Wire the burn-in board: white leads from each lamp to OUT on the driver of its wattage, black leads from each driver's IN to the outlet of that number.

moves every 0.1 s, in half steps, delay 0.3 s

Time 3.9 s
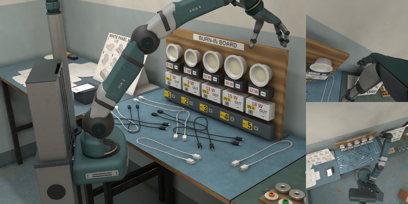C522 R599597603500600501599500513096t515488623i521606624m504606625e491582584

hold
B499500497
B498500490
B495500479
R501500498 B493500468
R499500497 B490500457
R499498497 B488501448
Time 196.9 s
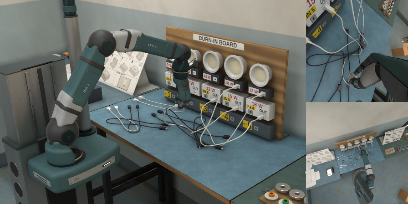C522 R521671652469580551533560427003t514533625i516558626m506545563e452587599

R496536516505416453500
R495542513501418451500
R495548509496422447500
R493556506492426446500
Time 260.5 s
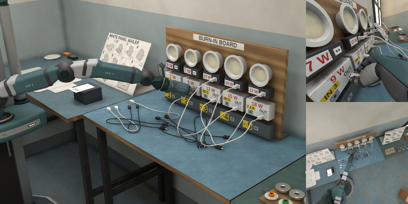C522 R539675696557556560573498432001t516537624i515561626m507545562e399635677

hold
R499504519
R501504526500496500500
R502506530
R503506531
R504504529500496500500
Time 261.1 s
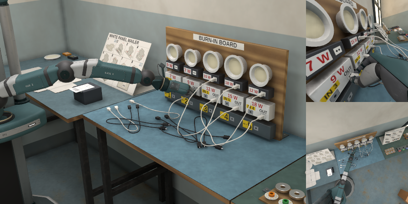C522 R539675696557556560573498432001t516538624i515562626m507545562e399635677

R506506530
R505506532
R505506532
R504506529
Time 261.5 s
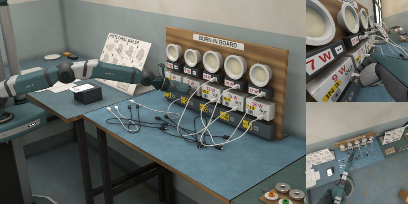C522 R539675697557556560574498432000t515538624i515563626m507545562e400637677

R505506532
R505508534
hold
hold
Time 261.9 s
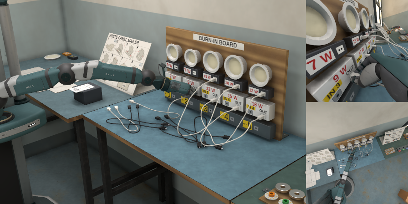C522 R540675698557556560574498433000t515539624i515563626m507545562e400639677

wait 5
R503506527t501515494i503481494
R502504522t499500500i500499500
R502504518t500498500i500502500
R501502513500498500500t500496500i499504500
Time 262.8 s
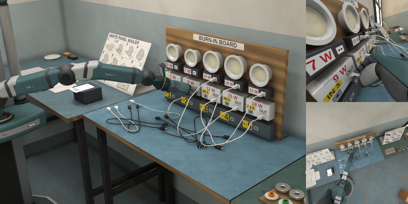C522 R540675698557556560574498433000t515538624i515563626m507545562e400639677

R502502507t500490500i500508499m500500502
R499500502500500500500t500490500m500497504
R495496496m500500506
R491490490500502500500t500497500m500500506
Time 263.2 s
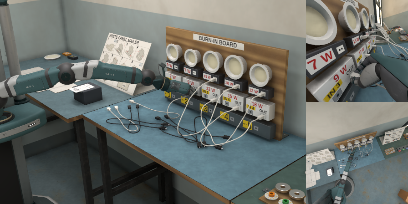C522 R539675698556557560574498433004t515536624i515565626m507545562e400638677

R484478481i500498500m500500506
R473470475500502500500i500496500m499500505
R455456471495500502500m500499503
R436452472485496505500m500500502
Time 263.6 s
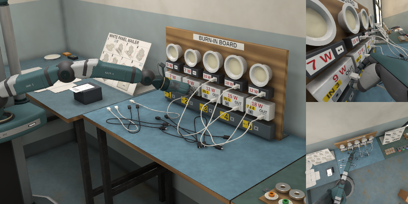C522 R539675697557557560574498432017t515526624i515572626m507544568e399635677

R407472493467484509500
R393500518455472513500
R423510523464476512500
R468506512
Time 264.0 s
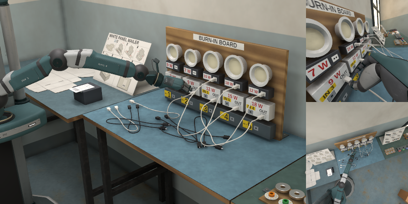C522 R530667691556560557573495432015t515526624i515568626m507543573e392618674

hold
hold
hold
hold
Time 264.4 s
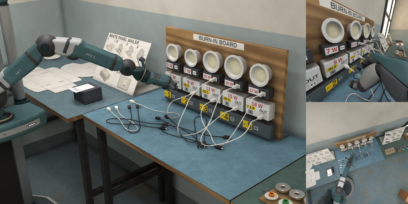C522 R515668692545575549582486445015t515526624i515568626m507543574e383605675

hold
R499500502
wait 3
B495500500
B483500500
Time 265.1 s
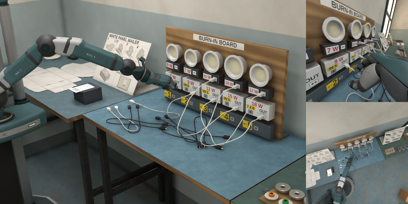C522 R515668693545575549582486445015t515526624i515568626m507543574e383605675

B468500500
R497496503 B456500500
B454500499
B461500499
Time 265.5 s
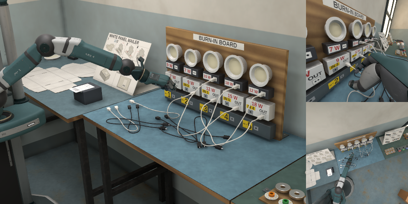C522 R512668696545575549583487445015t515526624i515568626m507543574e382605677

B476500499
hold
hold
hold
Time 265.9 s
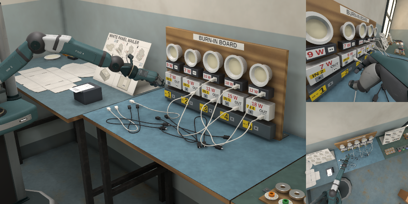C522 R500668708545575549582486445015t515526624i515568626m507543574e369605689

hold
hold
hold
R452510514476484506500
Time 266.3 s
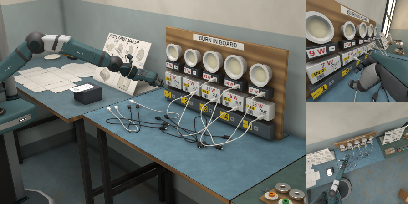C522 R499668708545575549582487445015t515526624i515568626m507543574e368605690

R402520530455464513500
R375522537443454515500
R377528540443450515500
R377532540445448516500
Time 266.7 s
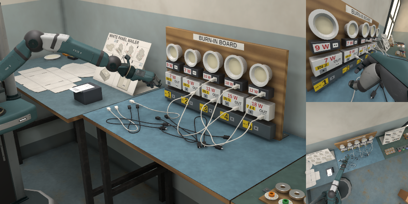C522 R493670710539581544587483453015t515526624i515568626m507543574e366603691

R373530543446444514500
R373528543448442515500
R373530543448438513500
R373532543450436514500
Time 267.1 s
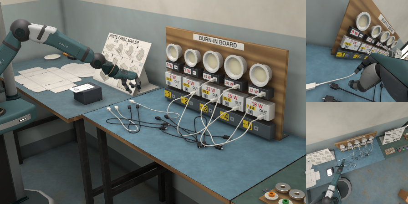C522 R467676716520596519598481493015t515526624i515568626m507543574e353591693

R379530538455438511500
R422518527471458509500
R467508513
hold
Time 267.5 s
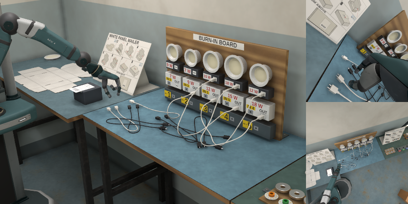C522 R444682721512599493593491535015t515526624i515568626m507543574e340583695

hold
hold
hold
hold
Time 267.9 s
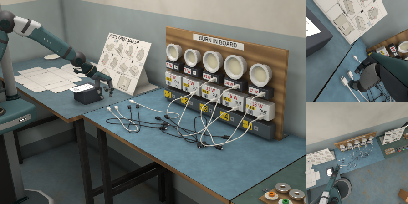C522 R434684724511598482586500552015t515526624i515568626m507543574e336581696

R502526494495494496500
R504550489491490495500
R507560488491490495500
R505552491493492495500
R502542494
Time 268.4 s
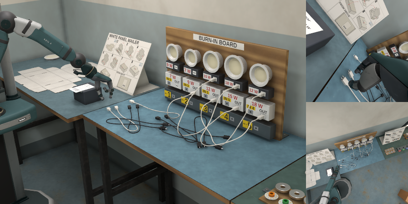C522 R434687723513597481584500554015t515526624i515568626m507543574e337582696

R501534496
R501520496
hold
hold
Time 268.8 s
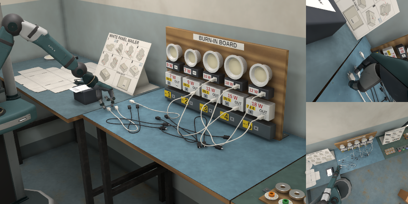C522 R436697722516596477582500558015t515526624i515568626m507543574e343585697

hold
Ri500499500
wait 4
R499502497
hold
hold
Ri500498499
hold
Rt500504500i500494499
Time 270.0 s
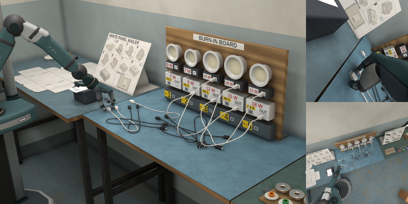C522 R436699721516596477582500557015t515526624i515568625m507543574e345586697

Ri500496500
Rt500504500
Rt500504500i500497501
Rt500504500i500497500
Rt500504500i500496500
Rt500504500i501494500
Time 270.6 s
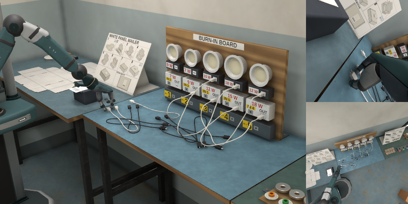C522 R436699721516596477582500557010t515528624i515563625m507543574e345586697

Rt500499500
Rt501503499i501496498
Rt501507498i501493497m500500497
R499502497501504503500i501495498
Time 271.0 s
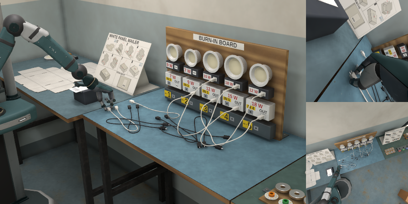C522 R436699721516596477582500557005t515532624i515561626m507543574e345586697

R501500496512518507500t501508498i501494498m500500497
R504500495524534511500t501506499i501495499m500500497
R504500495529544513500t501507498i501494498m500500497
R502500494532546512500t501506499i500495499m500500497
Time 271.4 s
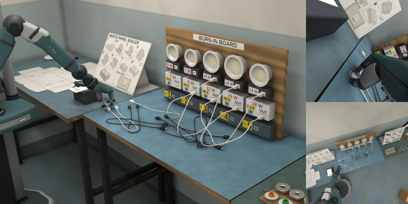C522 R436699721515596478582500557004t515532624i516560625m507543572e345586697

R502500494533546510500t502507498i501494498m500500497
R501500492531546507500t501504499i500496499m500501498
R501502492533546504500t502504499
R501502492533546502500m500500501
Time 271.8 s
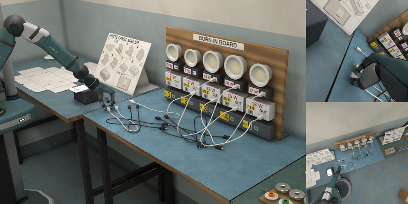C522 R436699721503600494595499532004t514533624i516560625m507544568e345586696

R499502491535546498500
R498502493536544496500
R496504492537542492500
R496504492538540489500
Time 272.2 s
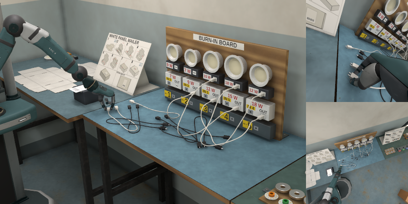C522 R436699720501599517600499499004t515533624i515560626m507544566e345586695

R496506492540538485500
R496508492540536483500
R496508492540532479500t500505499i501494499
R496510492541530475500i501493498m500500499
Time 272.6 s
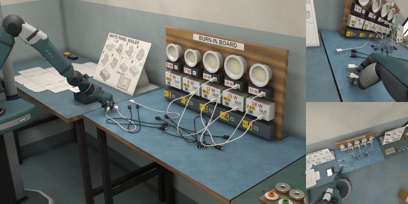C522 R436699720512592537596499472004t515533624i515560626m507544567e345586694

R498510493543526471500t500506498m500500498
R500512494543522469500
R500512494542518467500t500507498
R500510494540514468500m500501499
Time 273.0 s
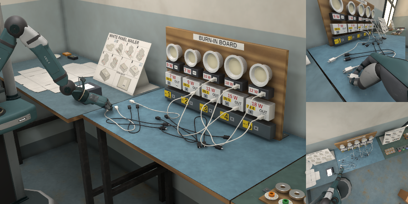C522 R436699719538572558585499447004t516533624i516560626m507544567e348588694

R501508496525508477500
R501504498
hold
R501500498500500500500t500506499
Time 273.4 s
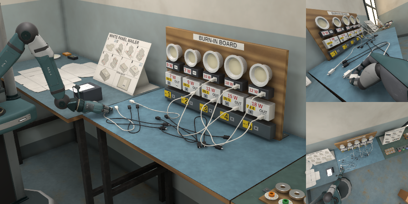C522 R437700719559542569576500435004t516533624i516559625m507544565e359596696

Rt500504499i501496499m500499501
Rt500505499i501495499m500499502
Rt500508498i501493498m500500501
R498498499t500509498i501491498m500500499
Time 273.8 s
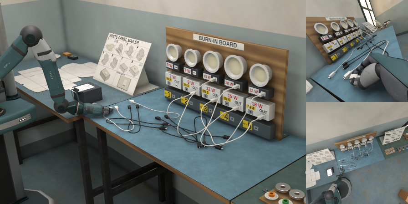C522 R437700718561537570575499434004t516533624i516559625m507545565e361599696

R491480495i501491497m500501498
R485456488500502500500m500500497
R482440485
R481440487500502500500
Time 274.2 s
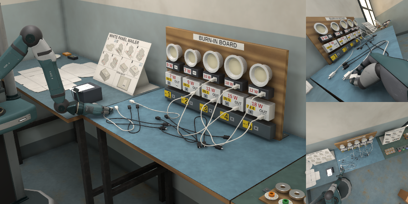C522 R437700718562537570575499434003t515534624i516559626m507544566e361598696

R488460491
hold
hold
hold
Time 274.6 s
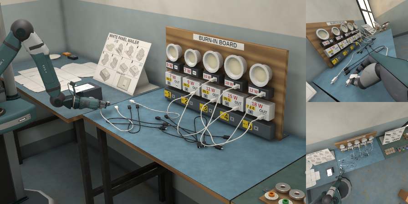C522 R434690716562537569574499433004t515533625i516559625m507544563e352590694

hold
R553486494497502501500
R609470487494504504500
R640462484493504506500t501510497m499501500
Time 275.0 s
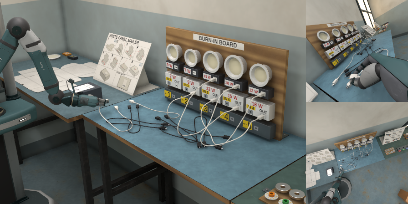C522 R433688715563537569574499433004t515533625i516559625m507544563e350589693

R639462483492504505500t502512496i502489496
R639462481492504505500t501514496i502487496
R640462479492504505500t502515495i503485495
R640462479493504506500t502517494i503483494
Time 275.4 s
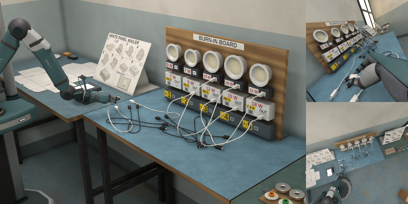C522 R447685714563540567573499432004t515533625i516559625m507544563e352590692

R638462479493502506500t502518494i503481493
R635464480492502504500
R629470486492500504500
R608488502
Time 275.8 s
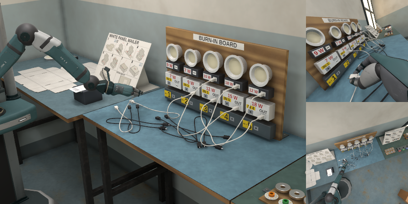C522 R479677712562546563572499430003t515534624i516559626m506545563e360597691

R584506516497498501500
R560518527498496499500
R545520529
R533514525501498498500
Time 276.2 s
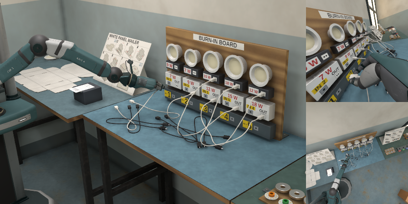C522 R505671711560551561572498431003t515534624i516559626m506545563e372610691

R525506518501498498500
R514500509t502516495i503484494
Rt501510497i502490496m500500499
R500500500t501508498i502491497
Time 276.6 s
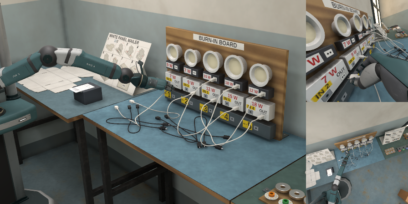C522 R515675716559552562574498432003t515534624i516559626m506545563e379623694

Ri501491497
hold
Ri501491497
hold
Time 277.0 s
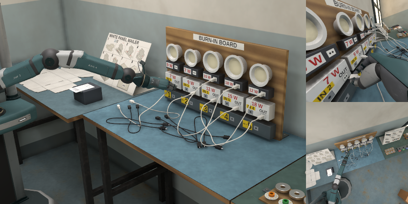C522 R517675718559551563574497433004t515533624i516559626m506545563e380625694

hold
hold
R503496503500500506500
R508494507498500510500
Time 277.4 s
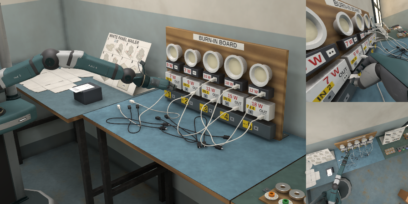C522 R517675718559551563574497433004t515533625i516559625m506545562e380625694

R508496507
R505498504499500502500
R503500503
R503498503500500500500
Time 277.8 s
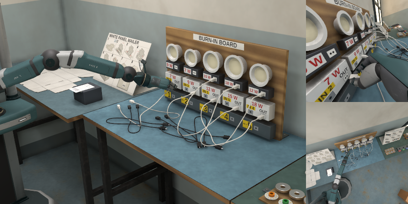C522 R518675718557553563574499433004t515533625i516559625m506545562e381627695

R503500503
R503498503
R503498503
R502500505
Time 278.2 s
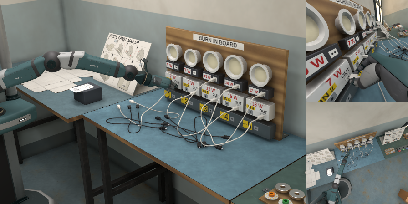C522 R519675720556554563574500433004t515533625i516559625m506545562e381629695

R501500503500500500500
R501500503t501510497
Rt502512496i502489496
Rt502514496i502487496
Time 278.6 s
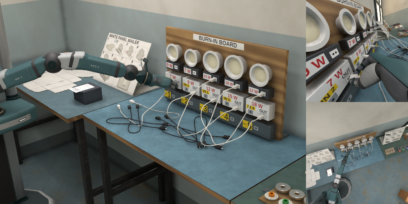C522 R519674720556554563575501433004t515533625i516559625m506545562e382630695

Rt502515495i502485495
Rt502517494i502483494
Rt502518494i503482493
hold
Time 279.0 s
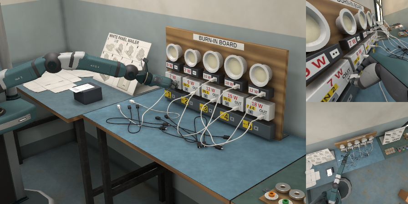C522 R519674720556554563575501433004t515533624i516559625m506545562e382630695

hold
R499502504t504526489i505474488m500500501
R497504508500498500500t504529487i505471486
R498502512t504530487i506470485
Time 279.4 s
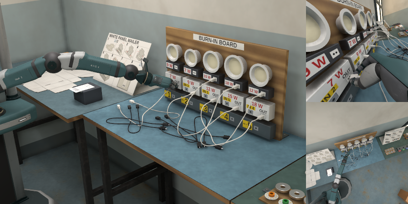C522 R519674720556554563575501433003t515534624i516559625m506545562e382630695

R498502512
R497502514
R497502514500498500500
R498502516
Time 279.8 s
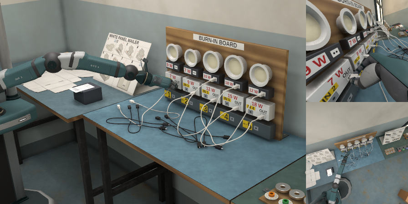C522 R519675721556554563575500434002t515535624i516559626m506545563e382629695

R497502518
hold
hold
hold
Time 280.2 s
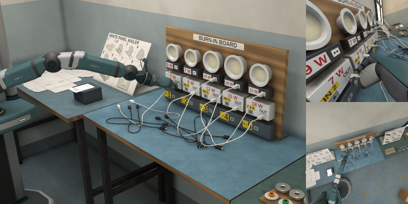C522 R519675721555554563575501434002t516535624i516559625m506545563e381629696

hold
R500502517
hold
hold
R499506525500496500500
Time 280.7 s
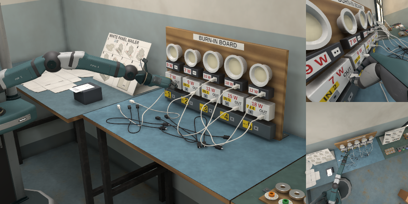C522 R519675721555554563575501434002t516535624i516560626m506545563e381629696

R502508530
R504506529
R505504527
R505506527
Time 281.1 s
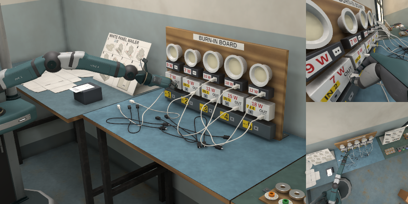C522 R519675722555554564575500434002t516536624i515561626m506545563e381629696

R504506529
hold
R507506528498496499500
R506508530
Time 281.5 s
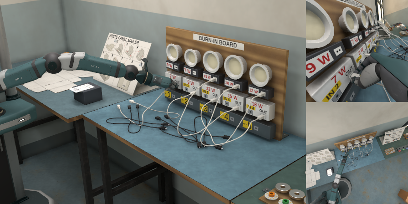C522 R519675723555554564576501434002t515537624i515562626m506545563e382631696

R505508532
hold
R504508529
hold
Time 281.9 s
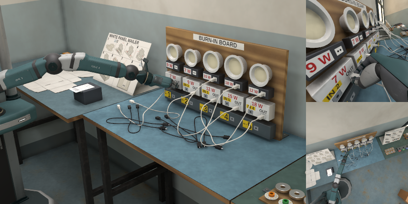C522 R520675723555554564576500435001t515537623i515562626m506545563e382632696

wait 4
R502506530
R501506532
hold
R500506534
R502508535
R503508533
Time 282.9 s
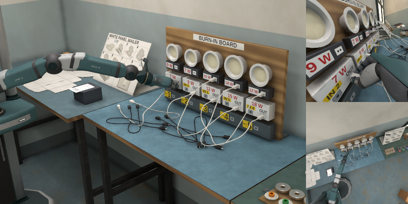C522 R520675723555554564576500435001t515537623i515562626m506545563e382631696

R505508532
hold
R505506534
R504506536499496502500
R501506537
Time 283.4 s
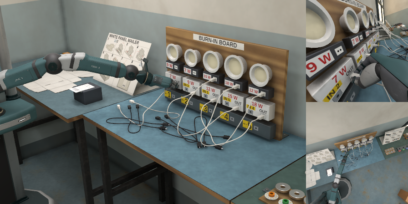C522 R519675723555554564576500435001t515538623i515562626m506545563e382631696

R501508537
hold
R504508536
hold
